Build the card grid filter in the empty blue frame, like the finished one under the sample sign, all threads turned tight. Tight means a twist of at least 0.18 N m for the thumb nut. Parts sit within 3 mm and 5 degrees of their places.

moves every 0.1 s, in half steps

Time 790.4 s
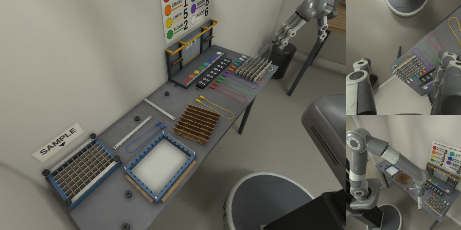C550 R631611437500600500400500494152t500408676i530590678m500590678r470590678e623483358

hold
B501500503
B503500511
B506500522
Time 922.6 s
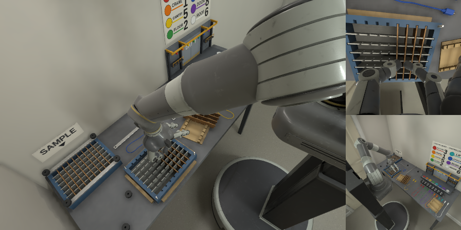C550 R480667341507600507564490577000t500485674i530623658m500508675r470623659e534532294

R560490574502490498500t500502500i500499500m500498500r500499500
R564496579502490498500t500498502i500502498m500506503r500502498
R566498581502490498500t500500501i500502498r500502498
R566500579502490498500m500503501
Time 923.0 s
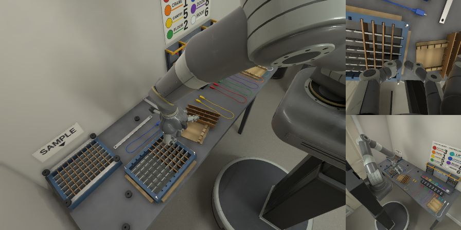C550 R495667359507599509557489581005t500484676i530622660m500513678r470622660e534525304

R566500579504492498500
R566500579504492498500
R566500579504490498500
R564500579504490498500
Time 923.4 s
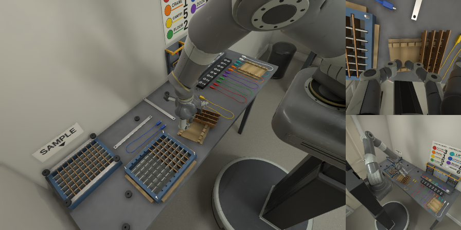C550 R510667377508599512551486585005t500485676i530623659m500513678r470623659e532519317

R560504572502492498500e491486563
R549514558502494500500e489494559
R533522540502494500500
R516524519
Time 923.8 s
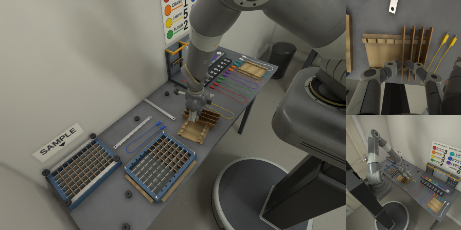C550 R519670389507599513546485588005t500485676i530623659m500513678r470623659e529517331

R506522504
hold
hold
hold
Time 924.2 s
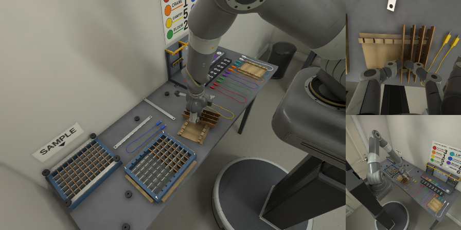C550 R519673389507599513546485587005t500485676i530623659m500513678r470623659e528518333

hold
R498508500
R498516500500502500500
R500518500
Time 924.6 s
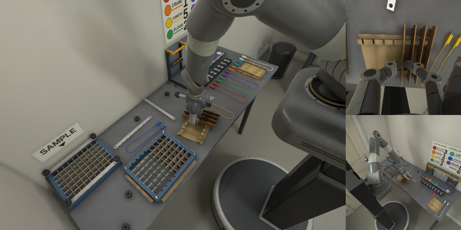C550 R519675389508599513547485587005t500485676i530623659m500513678r470623659e527520333

R500520500
R500518500
R500512500
hold
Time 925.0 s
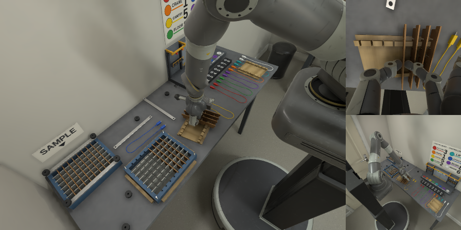C550 R519678389508599513547485587004t500485676i530623659m500512678r470623659e525522335

hold
Rt500502500i500502498m500499500r500502498
Rt500505500m500496500
R500502500
Rt500505500m500499500
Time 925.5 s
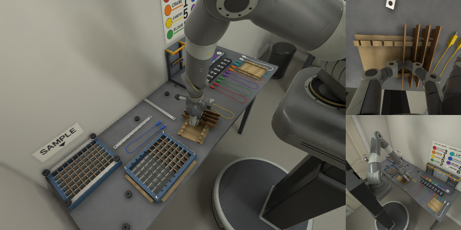C550 R519678389508599513547485587000t500487676i530622659m500511678r470622659e525522335

Rt500503498i500502498m500494497r500502498
Rt500508496i500498502m500486493r500498501
Rt500512494i500494505m500478489r500494504
R500492502t500512494i500492507r500493506
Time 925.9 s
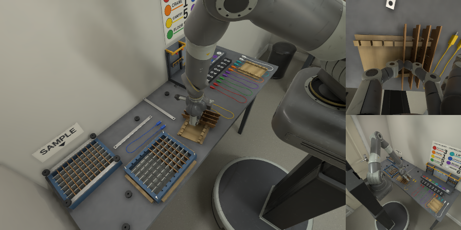C550 R519678389508599513547485587000t500489675i530619662m500510677r470616664e525522335

R500480500t500512494i500491506r500495504
R502466500i500493505r500497502
R500456500i500493504r500496502
R500460500i500492505r500497502
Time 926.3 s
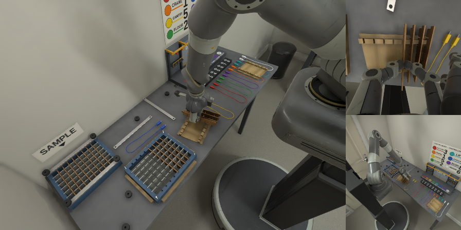C550 R519671389507599513547485587000t500489675i530610669m500509677r470610669e528518332

R500470500r500496503
R500484500i500493504r500494504
R500496500r500497502
Ri500496502r500501499
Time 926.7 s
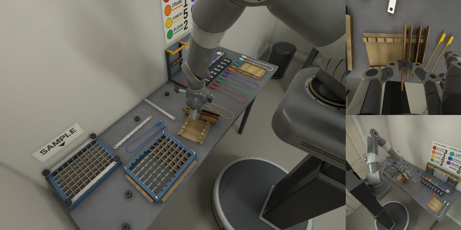C550 R519667389507599513547485587000t500489675i530601674m500509677r470604672e531515330

Ri500497501r500501499
hold
R500490500i500497501r500497502
R498478498i500496501r500496502
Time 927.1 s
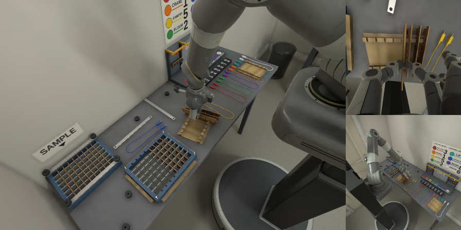C550 R519667389508599513547485587000t500489675i530598675m500509677r470605672e531515330

R482476479500502500500
R465478457500506500500
R447486436500508500500r500498501
R436496425498508500500r500497501
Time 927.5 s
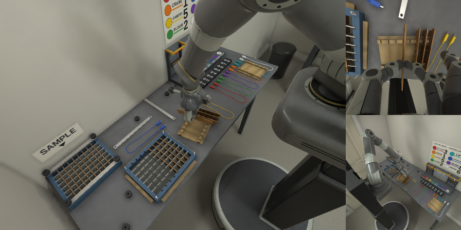C550 R512662380508599513550485585000t500489675i530594676m500509677r470601674e534515318

R432500419498510500500
R432502419498510502500
R433502417496508502500r500496501
R434500419496508502500e508530449
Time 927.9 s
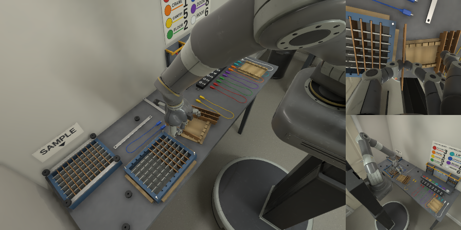C550 R497662362508599511556487582000t500489675i530594676m500509677r470597675e536521305

R432500421496510502500
R434500419496510502500
R432500419498508502500
R434502421498508502500
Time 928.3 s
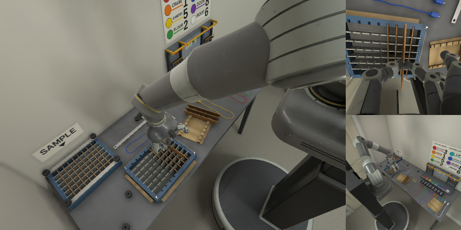C550 R481662343507599509563489577000t500489675i530594676m500509677r470594676e537528295

R447516436498508502500
R462534455
R480538477498502502500
R494530494
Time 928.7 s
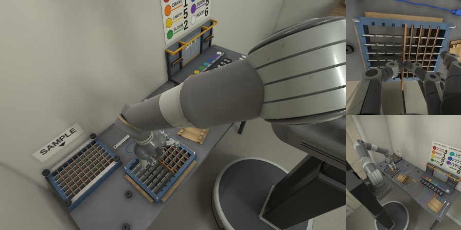C550 R472668332507599508566489575000t500489675i530594676m500509677r470594676e535537291

R502518502
R502506502
hold
hold
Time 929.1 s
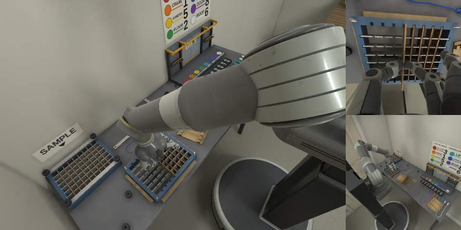C550 R472670332507600507566490575000t500489675i530594676m500509677r470594676e534538291

R500506502498500500500
R500512502
R500516500
R500516500
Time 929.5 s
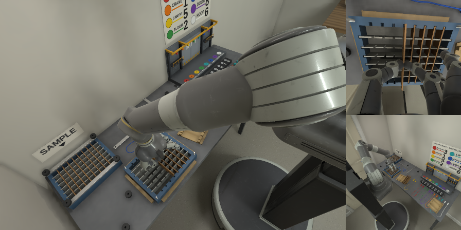C550 R472673332507600506566491575000t500489675i530594676m500509677r470594676e533539292

R502516500
R502516500
R500516500
R500514500
